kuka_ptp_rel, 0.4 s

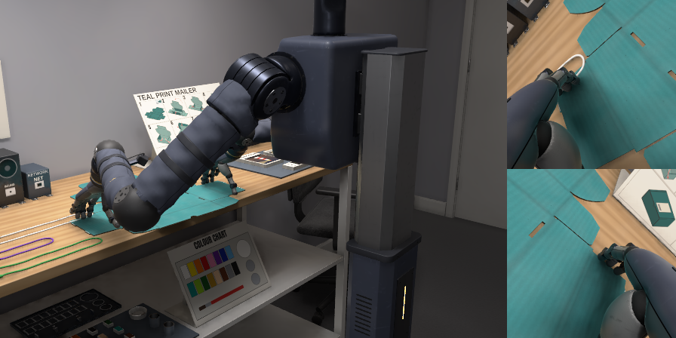R joints 46 37 -72 104 18 -77 71, 537 -148 864, 1 -5 -100, 100 -9 1, 96, tips 16 -25 116, 21 120 116, 4 121 117, -12 116 116, -28 110 98. L joints 26 41 -32 98 34 -72 22, 550 285 871, -11 7 -99, -99 12 12, 96, tips 16 36 107, 21 -130 107, 4 -130 108, -13 -131 104, -30 -123 86. Torso joints 767. Base. Camera -639 1066 1418, 62 -73 -28, -76 -65 -1

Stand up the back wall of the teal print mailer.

R: PTP_REL {A1 -0.76, A2 2.10, A3 0.03, A4 2.15, A5 -0.04, A6 1.06, A7 -0.28}
R: SET_thumb({thumb_x 0.4, thumb_y -1.6, thumb_z -1.1})
R: SET_ring({ring_x 0.0, ring_y 1.0, ring_z 0.1})
L: PTP_REL {A1 -0.09, A2 0.07, A3 0.03, A4 0.30, A5 -0.08, A6 -0.11, A7 0.15}
